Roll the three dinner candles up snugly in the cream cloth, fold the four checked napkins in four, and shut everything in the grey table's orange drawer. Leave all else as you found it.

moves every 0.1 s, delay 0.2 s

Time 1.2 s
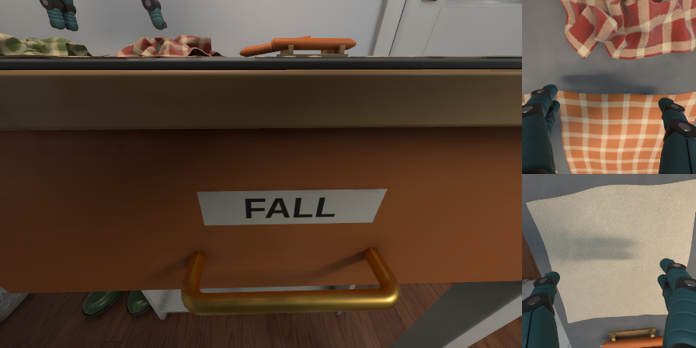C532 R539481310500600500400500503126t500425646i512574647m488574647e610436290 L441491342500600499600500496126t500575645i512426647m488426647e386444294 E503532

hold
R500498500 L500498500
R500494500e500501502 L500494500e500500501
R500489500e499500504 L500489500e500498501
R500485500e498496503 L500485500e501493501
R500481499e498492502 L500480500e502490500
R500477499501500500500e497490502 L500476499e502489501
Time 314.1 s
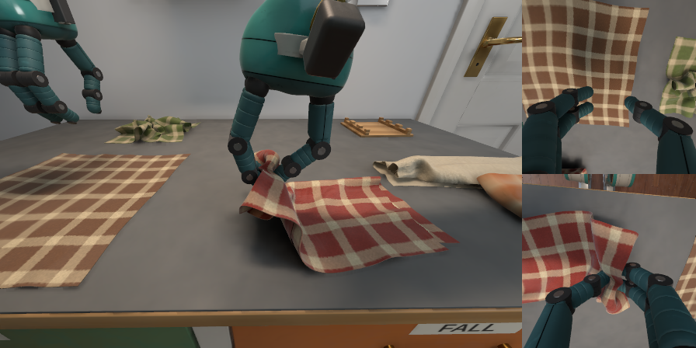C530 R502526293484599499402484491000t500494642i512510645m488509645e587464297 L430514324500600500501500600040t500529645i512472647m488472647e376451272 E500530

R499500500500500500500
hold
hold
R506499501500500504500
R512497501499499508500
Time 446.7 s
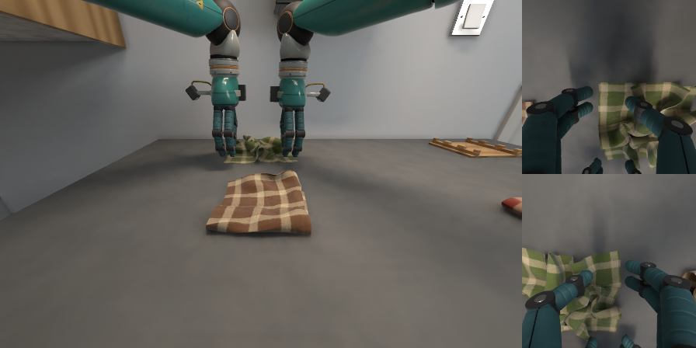C525 R515534360500600500510500401042t500470646i512529647m488529646e564467303 L481533358500600500506500600042t500530646i512471646m488471646e432464303 E500525

hold
hold
R500502500 L500502500
R500504500499500500500 L501504500499500500500
R500506500 L501505501
R500505500 L501505501499500500500
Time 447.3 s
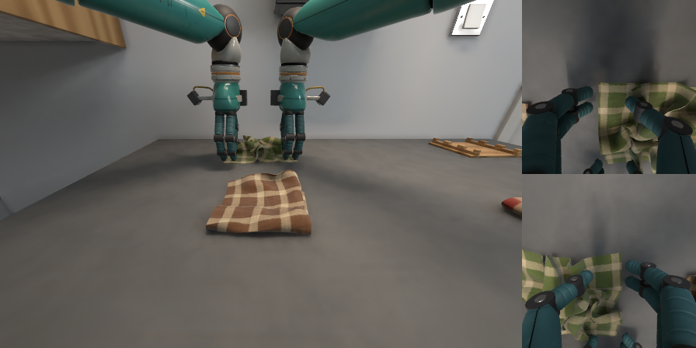C525 R515536360500600500511500401042t500470646i512529647m488529646e564468303 L482536358500600500506500600042t500530646i512471646m488471646e432466303 E500525

R500505501 L501505501
R500504500 L501504501
R501503500 L500503501
R501502500i500499500 Lt500499500
R500502501t500504499i500496499m500498500 L499502501t500496499i500503500m500502500
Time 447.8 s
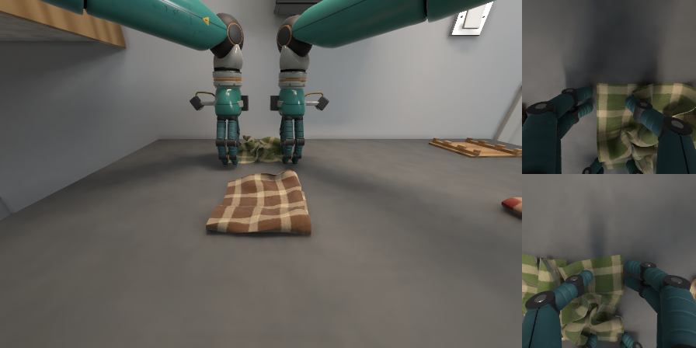C525 R515538360500600499511499401042t500470646i512529647m488529646e563470303 L483539358500600499506501600042t500530646i512471646m488471646e434468303 E500525

R500502503t500508498i500493498m500495499 L500502503t500497500m500503500
R500502503t500515496i500488497m500489498 L500501503t500496499
R500501503t500522492i500482495m500484495 L500501502t500490497i500507498m500508498
R499501502t500519494i500485496m500485496 L500501502t500499500i500501500m500501500
R499500502t500509497i500491498m500491498 L500500502t500494499i500505499m500505499
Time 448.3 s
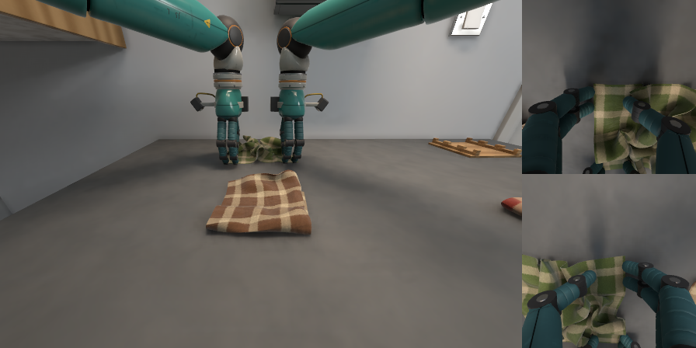C525 R515539361500600499511499401029t500477644i512523645m488524645e562470303 L483539359500600499506501600036t500526645i512474646m488474646e435468303 E500525

R500499502t500500502i500497501m500497501 L500500502t500487496i500511497m500511497
R500499503t500497504i500500502m500500502 L500500502t500478491i500519494m500518494
Rt500495504i500503502m500502502 L501500502t500481492i500517495m500517495
R499500502t500493504i500505503m500504503 L501500502t500488496i500511497
R500500502t500491504i500507503m500506503 L500500502t500496501i500506500m500506500
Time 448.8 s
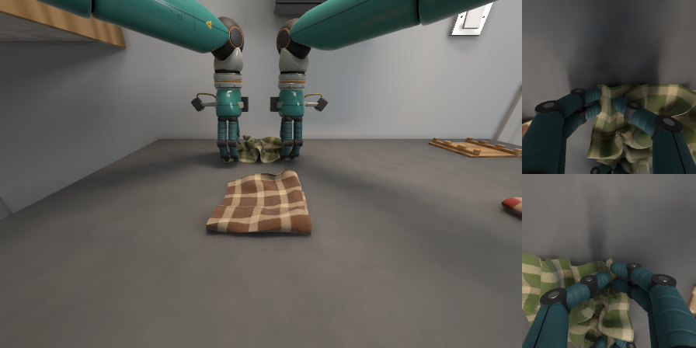C525 R515539362500600499511499401001t500492640i512510643m488511643e561470303 L482539360500600499506501600007t500510640i512487643m488486643e436468303 E500525

R500500502t500495502i500504502m500504502 L500500503t500497501i500505500m500504500
R500501502t500501500i500500501m500500501 L500500503t500498501m500503500
R500502502t500506498i500495499m500495499 Lt500496499i500507498m500506499
R500502503t500514494i500489496m500489496 L500500502t500488495i500513495m500512496
R500502503t500520490i500483493m500483493 L500500503t500487494i500514494m500513495
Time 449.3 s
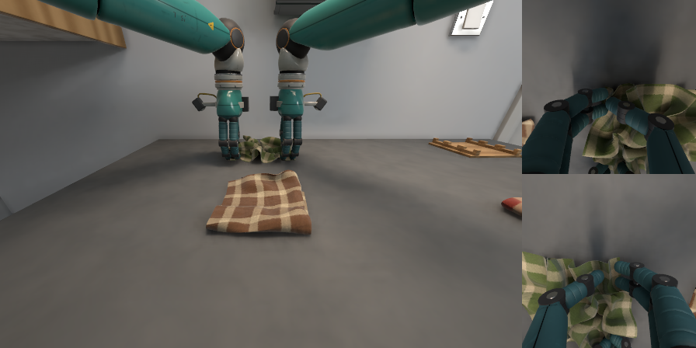C525 R515539363500600499511499401013t500485644i512515646m488515646e559470303 L483539361500600499506501600000t500505640i512491644m488492643e438469303 E500525

R499501502t500518491i500485493m500485493 L500500503t500486493i500515493m500513494
R499500502 L501501502t500485492i500516493m500514494
R500500502i500487495m500488495
Rt500514493 L500501501
R500500501i500486494
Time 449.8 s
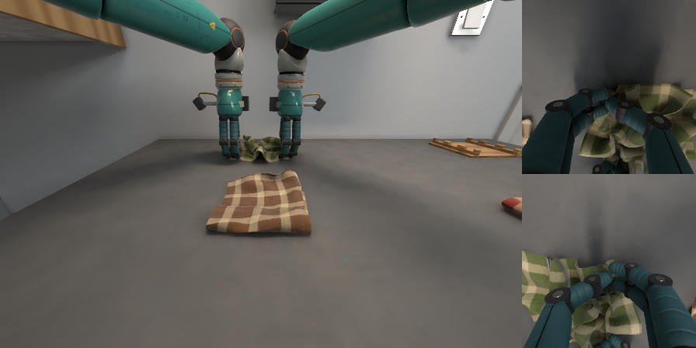C525 R514539364500600499511499401000t500496641i512508644m488507644e557471303 L483539362500600499506501600000t500504641i512491645m488493644e440469303 E500525

Rt500515492m500487494 Li500517492m500514493
R500499500i500485493 L500499500
R500497500m500486494 L500497500
R500494501 L500495500
R500492500 L500493500t500484491
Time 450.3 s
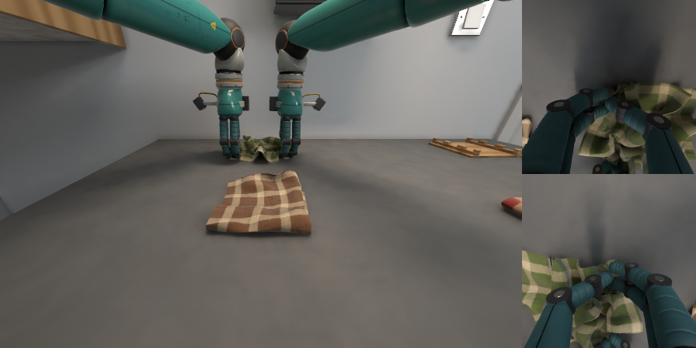C525 R514539364500600499511499401000t500496641i512508645m488507644e557471303 L483539363500600499506501600000t500504641i512492645m488493645e440469303 E500525

R501490500500501500500 L499490501m500508496
R503487500500502500500 L499487501
R505483499500502500500 L498484501
R506482499500503500500e509486500 L498482501501500500500i500517492
R505484499500503500500 L499483501
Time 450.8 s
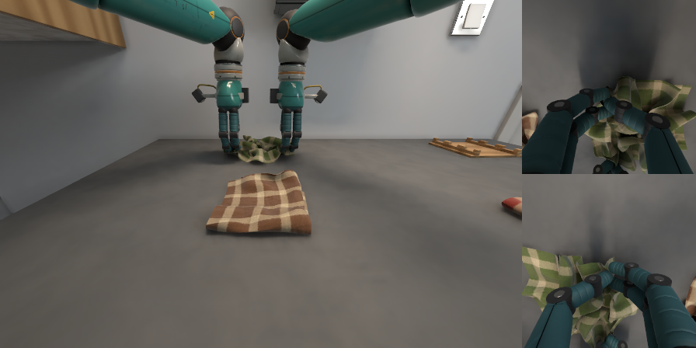C525 R515534364500600499510499401000t500496641i512508645m488507644e558468303 L483534363500600499506501600000t500503641i512492645m488499642e439466303 E500525

R504487500 L499488500
R502494500500501500500 L499493500
R501498500
hold
hold
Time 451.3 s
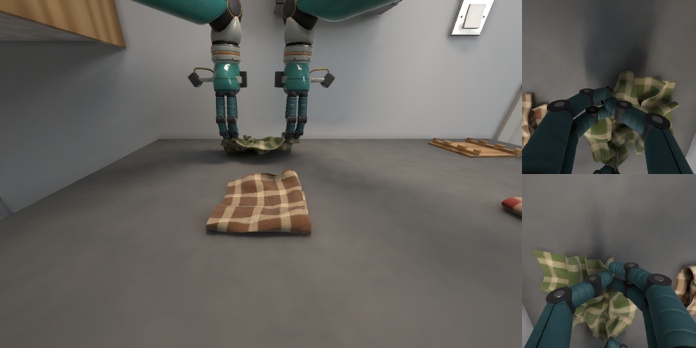C525 R517527364500600500506500400000t500496641i512508645m488507644e561463303 L482527363500600500506500600000t500503641i512492645m488499642e438462303 E500525

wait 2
R500499500 L500499500
R502494500 L500494501
R503488499500501500500 L500488501
R504483499500502500500 L501483501
R504481498500503500500 L501481501
R505479498500503500500 L501479501
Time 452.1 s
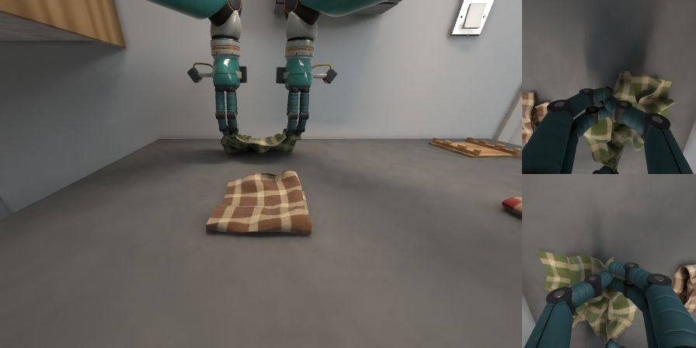C525 R518525364500600500506500400000t500496641i512508645m488507644e563462303 L482525364500600500506500600000t500503641i512492645m488499642e438461303 E500525

R506478498500503500500 L501478500
R506477498500502500500 L500477501
R506477498500502500500 L501477501
R506477497500502500500 L502478499
R507477496500502500500e508486497 L502477499
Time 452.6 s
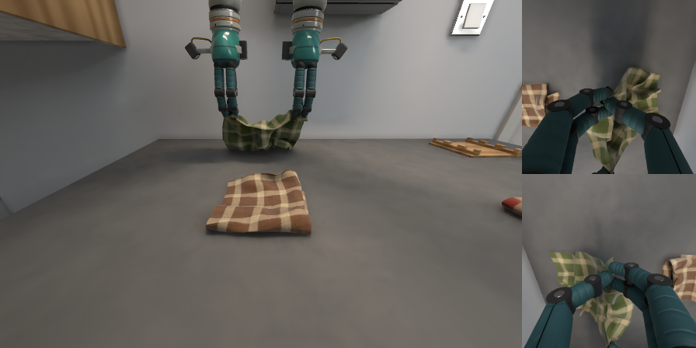C525 R521512363500600500500500400000t500496641i512508645m488507644e566456303 L482512364500600500506500600000t500503641i512492645m488499642e440455303 E500525

R508477496500502500500e508484496 L502476499
R508476496500502500500 L504476498
R508476496 L504476498
R508477495499501500500 L504477498
R508477496500502500500 L505478498
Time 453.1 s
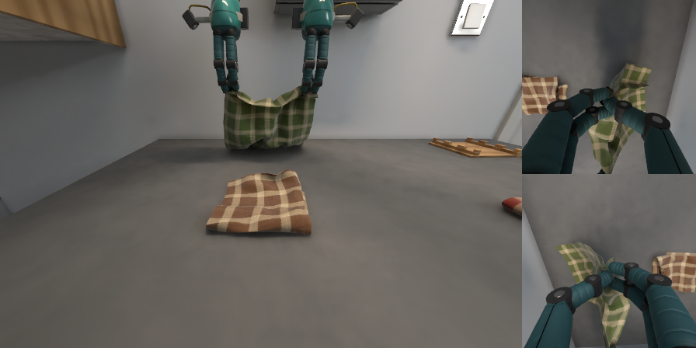C525 R525500361500600500496500400000t500496641i512508645m488507644e570449301 L484499364500600500506500600000t500503641i512492645m488499642e442449302 E500525

R508479496500502500500 L505480497
R508481496 L504481498
R507482496500501500500 L503482498
R506483496500502500500 L504483498500501500500
R506483496 L504483497500502500500
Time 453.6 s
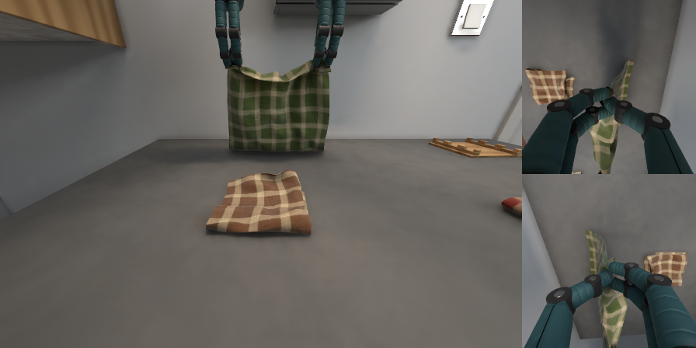C525 R529488359500600500493500400000t500496641i512508645m488507644e573443299 L486488362500600500506500600000t500503641i512492645m488499642e447443300 E500525

R507485496 L504484497
R506486496500501500500 L503486498500501500500
R504488497 L503489499
R504491498500501500500 L502492499500501500500
L501495499
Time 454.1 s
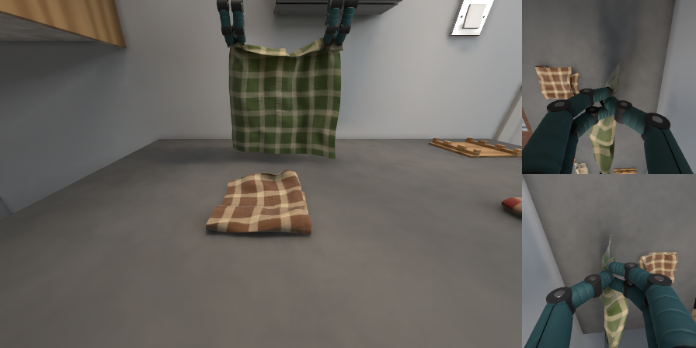C525 R533479357500600500491500400000t500496641i512508645m488507644e576439298 L488479361500600500509500600000t500503641i512492645m488499642e451439299 E500525

hold
hold
hold
R500500500
B498496500
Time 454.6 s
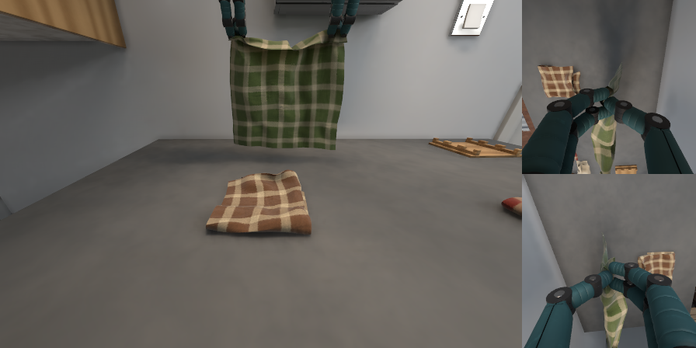C525 R534477356500600500490500400000t500496641i512508645m488507644e576438297 L489476361500600500509500600000t500503641i512492645m488499642e453438298 E500525

B495490500
B493484500
B491478500
B489473500
B488469500
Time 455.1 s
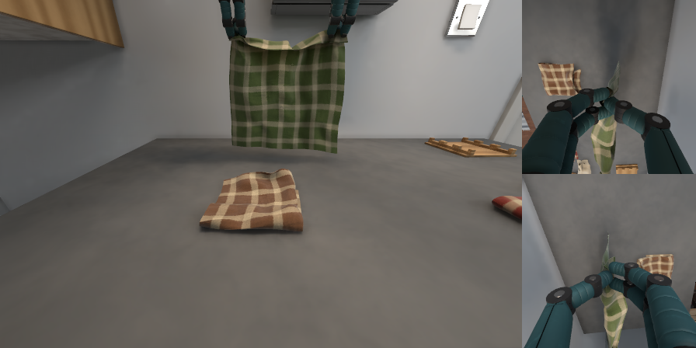C525 R535477356500600500490500400000t500496641i512508645m488507644e578438297 L490477361500600500510500600000t500503641i512492645m488499642e454438298 E500525

B487467500
B486466500
B485465500
B486466500
B487468500
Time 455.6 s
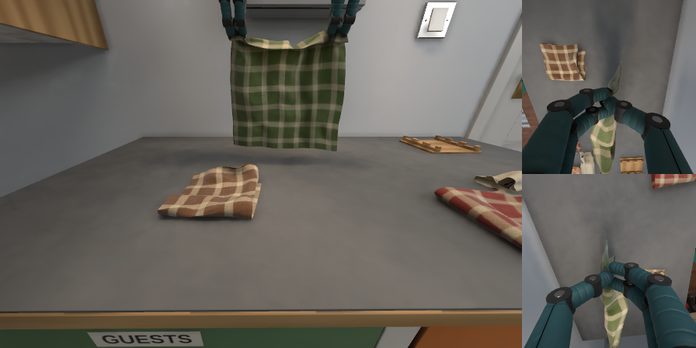C524 R537476354500600500490500401000t500496641i512508645m488507644e579438294 L491476358500600500510500599000t500503641i512492645m488499642e456437296 E500525

B488471500
R499500501 B490475500
B492480500
B494485499
B496491499
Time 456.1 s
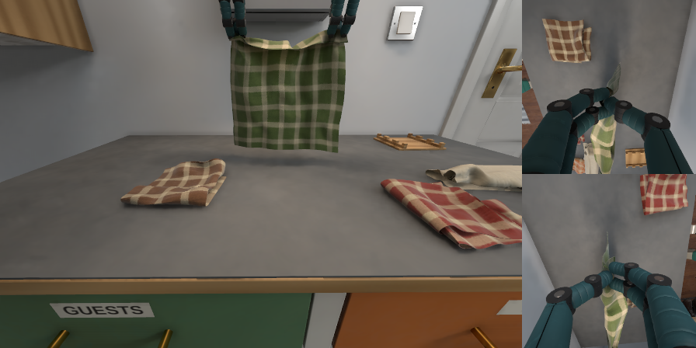C524 R538477355500600500490500401000t500496641i512508645m488507644e580439296 L493477360500600500510500600000t500503641i512492645m488499642e457438297 E500525

hold
hold
hold
hold
hold
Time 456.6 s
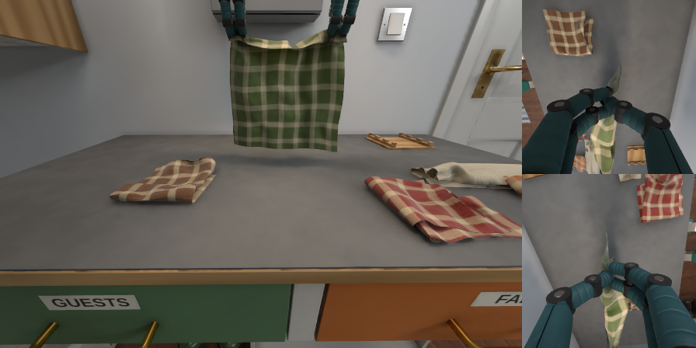C525 R533472359500600500490500400000t500496641i512508645m488507644e575434300 L488472364500600500510500600000t500503641i512492645m488499642e452433301 E500525

hold
hold
hold
hold
hold
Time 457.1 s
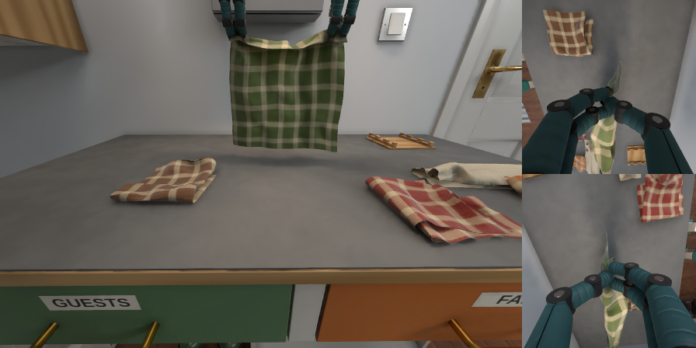C525 R533472359500600500490500400000t500496641i512508645m488507644e575434300 L488472364500600500510500600000t500503641i512492645m488499642e452433301 E500525

R499500493500503500500 L499500499500503500500
R499500486500507500500 L498500498500507500500
R498500482500509500500 L498500497500509500500
R497500480500510500500 L498500496500510500500
R495500478499511500500 L497500496500511500500
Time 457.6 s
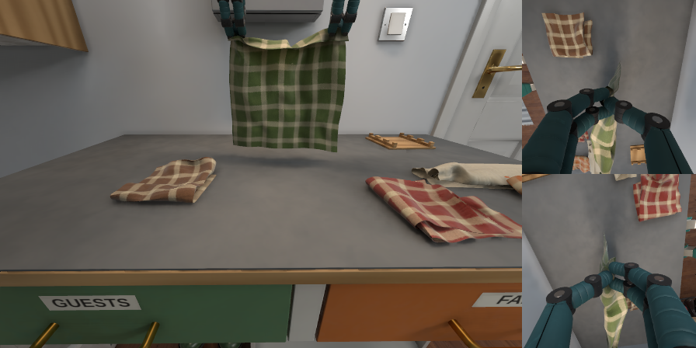C525 R533472356500600500485500401000t500496641i512508645m488506644e578434299 L488472363500600500515500599000t500503641i512492645m488499642e451433301 E500525

R494499477499512500500 L496499496500512500500
R493499476500512500500 L497500496500513500500
R491500475500513500500e510495494 L497500495500513500500
R489500474499514500500e506493495 L497500495500514500500
R487499473499514500500 L496500495500514500500
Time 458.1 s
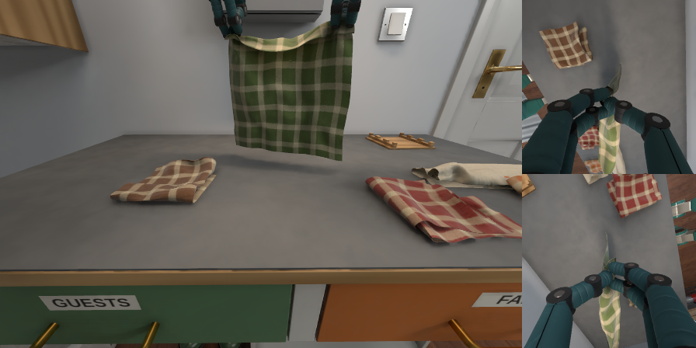C525 R530472344500600501465501406000t500496641i512508645m488506644e586433296 L486472361500600500535500594000t500502641i512492645m488499642e445433301 E500525

R486500473500515500500 L496500495500514500500
R484500473500515501500 L496500495500515500500
R482500473499515501500 L496500495500515500500
R481500473499516500500 L496500495500516500500
R479500475499516500500 L496500495500516500500
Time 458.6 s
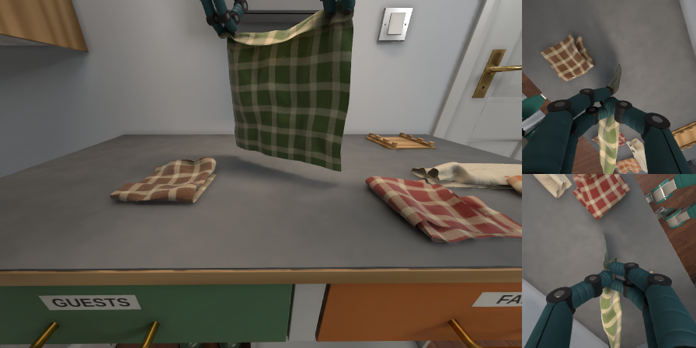C525 R523472330500600501441501419000t500496641i512508645m488506644e588430294 L484472358500600500559500581000t500502641i512493645m488499642e439433301 E500525

R477500475499516500500e489490500 L496500495500515500500
R477500476500516500500e486488500 L496500495499515500500
R476500477500516500500 L497500494499516500500
R475501479500515501500 L497501494500516500500
R474502480499515501500 L496502495500515500500
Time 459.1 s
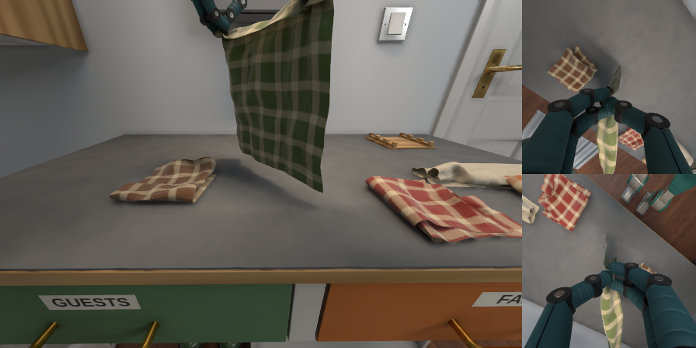C525 R512472315501600500420501440000t500496641i512508645m488506644e583426294 L482472355500600500580500560000t500502641i512493645m488499642e434433301 E500525

R473502481499515500500 L496503495500514500500
R474502483500514500500t500515491 L496503495500514500500
R474502485500514501500e478491500 L496502496500514500500
R474502487499514501500 L497502496500514500500
R475502490499513500500 L497502496500513500500
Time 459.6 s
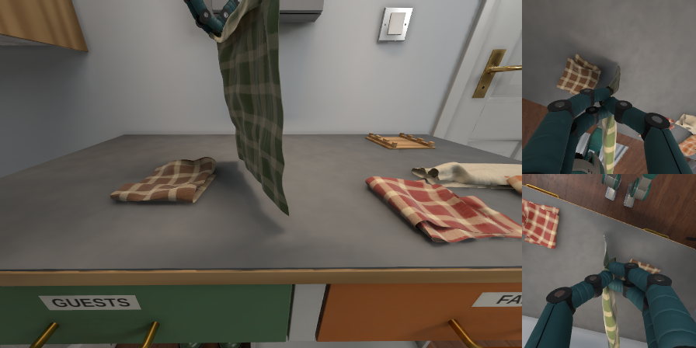C525 R499473306501600500407501462000t500496641i512508645m488506644e573422295 L480473353500600500593500538000t500502641i512493645m488499642e429434301 E500525

R476502492500512500500 L497503496500511500500m500509496
R477502493500511500500 L497503496500511500500
R479502494500510501500 L498502496500511500500
R481502496500509501500 L498502497500509500500
R484502497500508500500t500515492 L498502498500508500500
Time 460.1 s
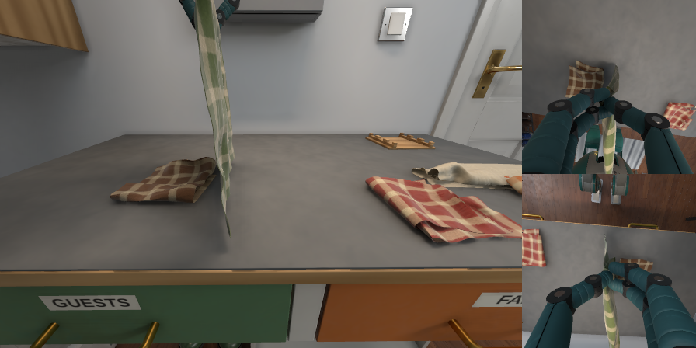C525 R484475299501600500401501488000t500496641i512508645m488506644e560419295 L478475350500600500599500512000t500502641i512493645m488500642e426435301 E500525

R491502498500505500500
L500500499
Rt500515491i500484493m500487493
hold
L500501500
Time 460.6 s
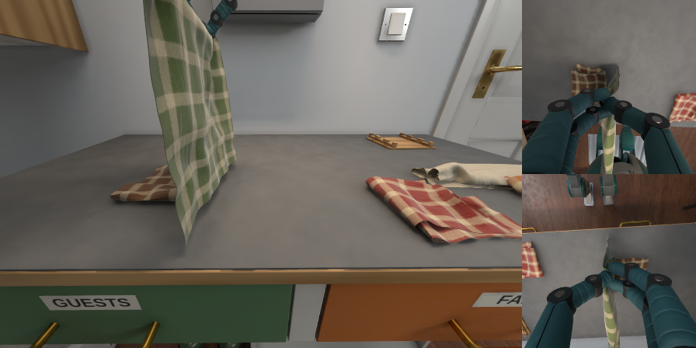C525 R478476297500600500400500500000t500496641i512508645m488506644e554419295 L478475349500600500600500501000t500502641i512493645m488500643e424436300 E500525

R504503500t500516491e504498499 L504504500
R510507500 L510507500
R515509500 L515509499
R517510501 L517510499
R516509501 L517509500
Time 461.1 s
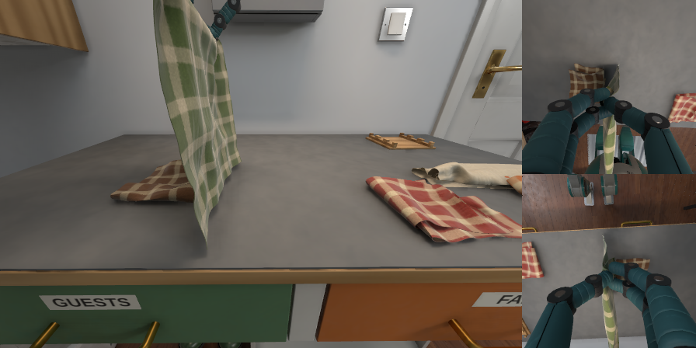C525 R480477297500600500400500500000t500497641i512508645m488506644e556419295 L480477349500600500600500501000t500502641i512493645m488500643e425437301 E500525

R516507500 L515507500
R515506500 L515505500
R515505500 L515505500
R515505500 L516506500
R516506500e513500498 L515506500
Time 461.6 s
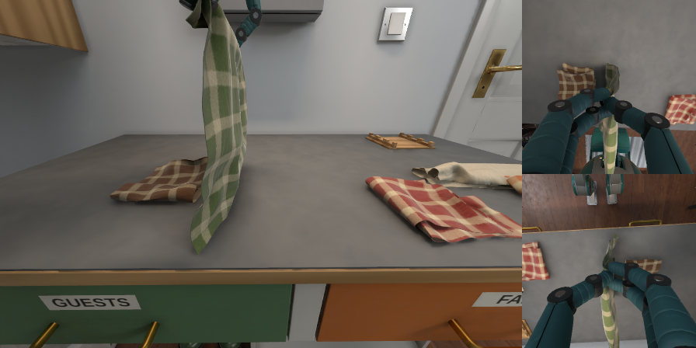C525 R488481298500600500400500499000t500497642i512508645m488506644e565421296 L488481349500600500600500501000t500502641i512493645m488500643e432438303 E500525

R516507500 L516506500
R516507500 L516507500
R517509500 L517509500
R518509500 L518509501
R517510500500500499500 L518509501
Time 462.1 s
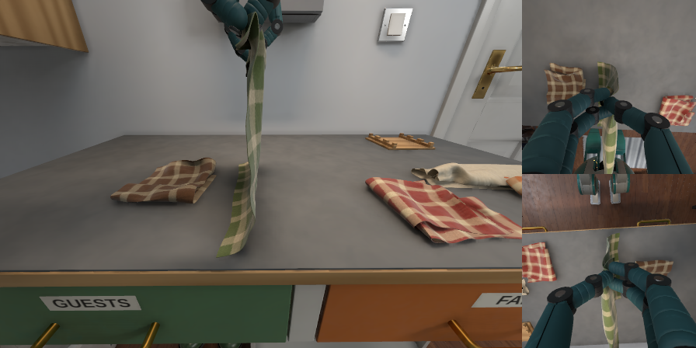C525 R497485298500600500400500499000t500497642i512508645m488506644e573423295 L497485349500600500600500501000t500502641i512493645m488500643e439440303 E500525

R517510500 L517510500
R518511500 L517511499
R518512500 L518512500
R518513500e516503495 L519513500
R518514500 L518514500
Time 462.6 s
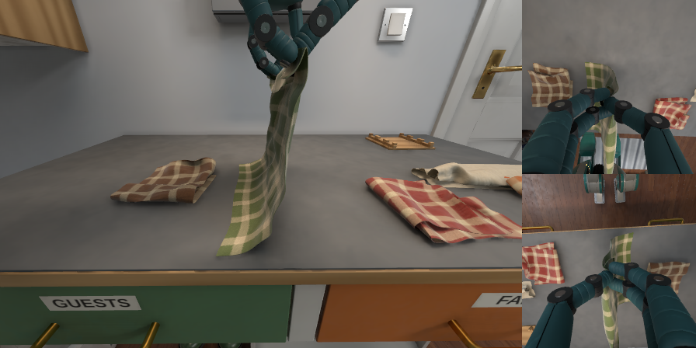C525 R506490298500600500400500499000t500497642i512508645m488506644e582426294 L506490349500600500600500501000t500502641i512493645m488500643e448443304 E500525

R517515500 L517515500
R516515500 L516515500
R514515500 L515515500
R513515500 L513515501
R512515500 L512515501
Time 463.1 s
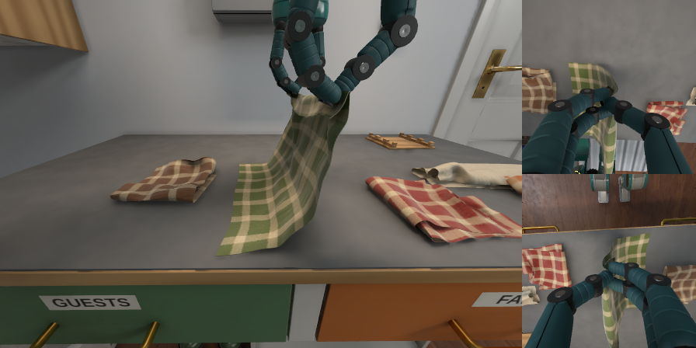C525 R516498298500600500400500499000t500497642i512508645m488506644e591429292 L516498349500600500600500501000t500502641i512493645m488500643e457447303 E500525

R512515500 L511515500
R509514500 L509515500
R506514500 L506515500
R503515500 L503515500
R500516500 L500515500
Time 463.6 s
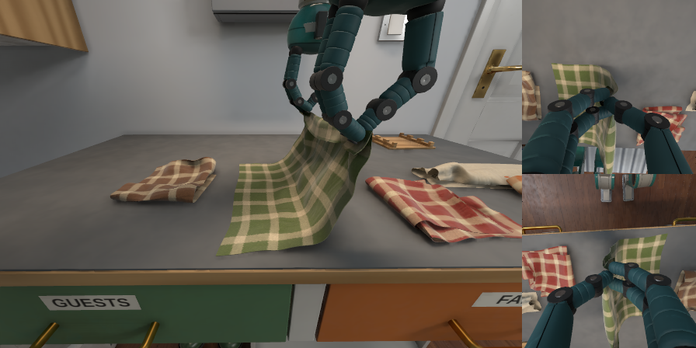C525 R522505298500600500400500499000t500497642i512508645m488506644e597434291 L522505349500600500600500501000t500502641i512493645m488500643e464451302 E500525

R499514500 L499513500
R499511500 L499511500
R500507500 L500507500
hold
hold
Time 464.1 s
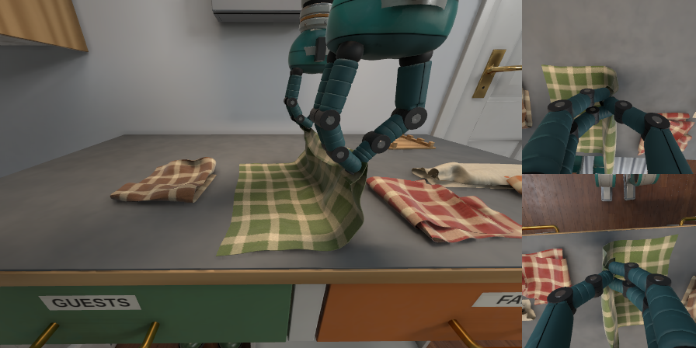C525 R523514298500600500400500499000t500497642i512508645m488506644e597438293 L523513349500600500600500501000t500502641i512493645m488500643e464455302 E500525

hold
R494500500500500501500 L494500500500501501500
R488501500500500502500e493497504 L487501500500500502500
R484502500500500503500 L482501500500500503500
R482502500500500503500 L481501500500500503500
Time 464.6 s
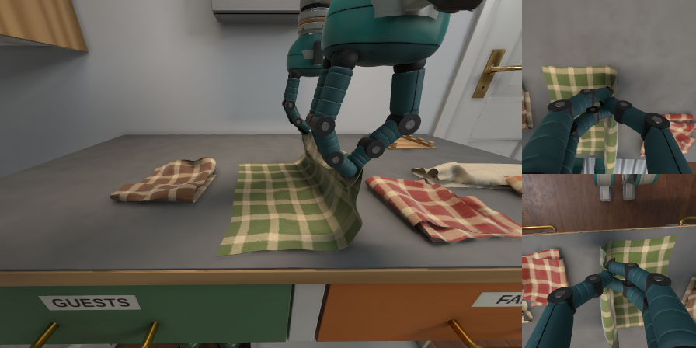C525 R521514298499600500400499499000t500497642i512508645m488506644e596439293 L521514349499600500600501500000t500502641i512493645m488500643e463456303 E500525

R482503500500500503500 L481501500500500504500
R483503500500500504500 L481502500500500504500
R483504500500500505500 L482503499500500504500
R484506500501500505500 L482505499499500504500
R485508500501500505500 L482508500499500505500
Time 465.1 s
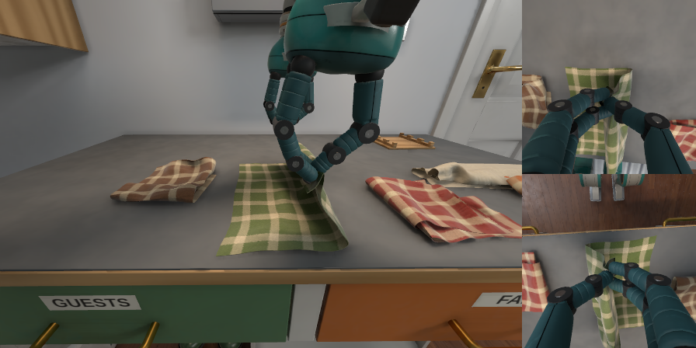C525 R512516298493600500400493499000t500497642i512508645m488506644e590440296 L511515349493600500600507501000t500502641i512493645m488500643e455455304 E500525

R486509500500500505500 L484510500500500505500
R487510500500500505500 L485511500500500505500
R487510500500500505500 L486511500500500505500
R489510499500500504500 L487510499500500504500
R490510499500500504500 L488510499500500504500
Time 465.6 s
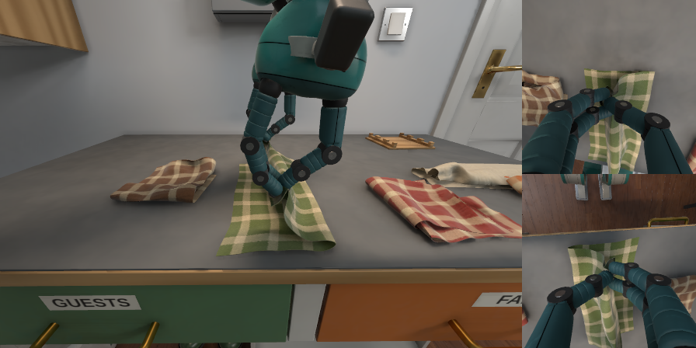C525 R504521297484599500401484499000t500497642i512508645m488506644e587444299 L502520349484599500599516500000t500502641i512493645m488500643e451456305 E500525

R490510499500500504500m500486493 L489511499500500504500
R491510500500500504500 L491512499500500504500
R493510500 L492511500
R494510500500500502500e495504502 L493510500500500502500
R494510500 L494510500
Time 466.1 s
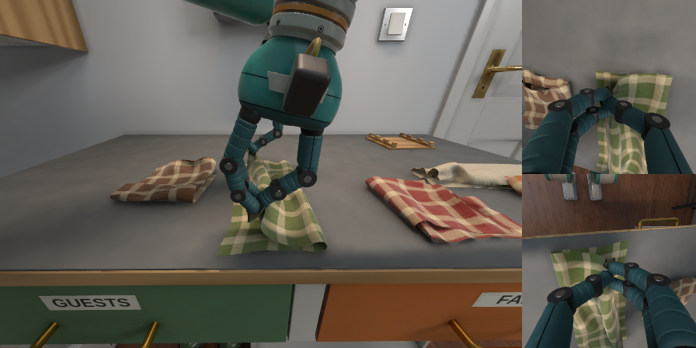C525 R498526297477597500403477499000t500497642i512508645m488506644e585450300 L496526348477597500597523500000t500502641i512493645m488500643e448459306 E500525

R495509500 L495510500t500485491
R497509500 L496509500
R498507500 L498507500i500517492
R499504500
L500501500
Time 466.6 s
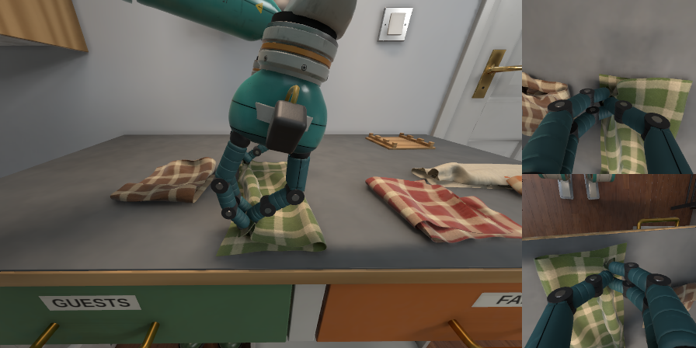C525 R496531297476597500403476499000t500497642i512508645m488506644e583453302 L493531348476597500597524500000t500502641i512493645m488500643e447461306 E500525

hold
hold
R501503499500500497500 L502503500500500497500
R503505498500500494500 L503506501500500494500
R501506499500500492500 L501507501500500492500
R499505500500500491500 L499506500500500491500
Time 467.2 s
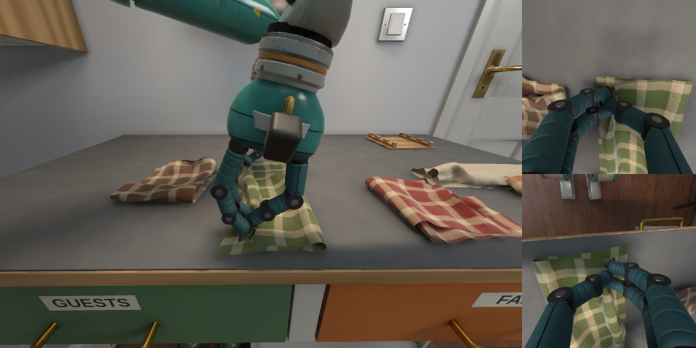C525 R496533297478598500402478499000t500497642i512508645m488506644e581453302 L493533348478598500598522500000t500502641i512493645m488500643e446462306 E500525

R494504500500500492500t500509495i500489495m500492496 L494503500500500493500t500491495i500511495m500503498
R490502500500500494500t500497501i500499499m500501500 L489501500500500495500t500503501i500501499m500494502
R492502499500500496500t500487503i500508501m500510502 L491501500500500496500t500514504i500491501m500484504
R495500500500500497500t500487504i500507502m500509502 L494501501500500496500i500493501m500487504
R497500500500500497500t500485503i500512502m500513502 L497500501500500497500t500517503i500488501m500481503
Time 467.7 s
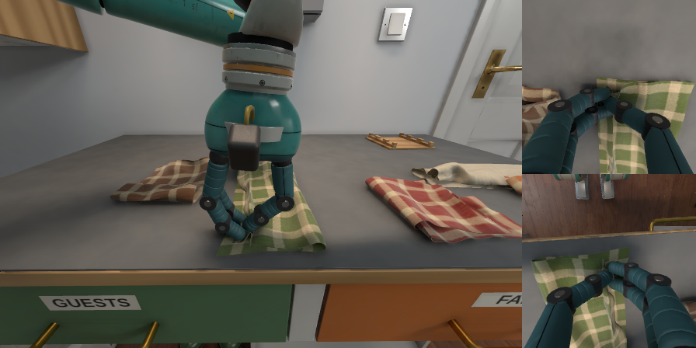C525 R494534297491600500400491499000t500495642i512508645m488507645e571452304 L491535348491600500600509500000t500504641i512492645m488497643e437464306 E500525

R497500500500500497500t500491502i500506501m500506501 L497500500500500497500t500510502i500495501m500487502
R497501500t500489501i500507500m500507500 L497501500t500512501i500493500
R497501500500501499500t500491501m500503500 L497501500500500499500t500510501m500497500
R497501500500500499500t500488501i500505500m500506500 L498501500500500499500t500512501i500494500m500497500
R497501500500500499500t500490501i500504500 L498501500t500511501i500495500
